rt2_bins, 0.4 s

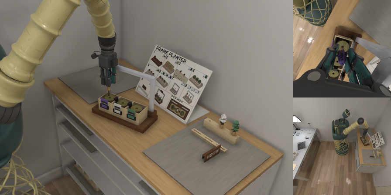R 611 -101 193, 0 0 -100, 95 31 0, 29. Base. Camera -118 -1201 915, 57 63 -53, 76 -65 4

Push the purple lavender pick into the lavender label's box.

0 131 126 122 126 126 128 212 128 128 128
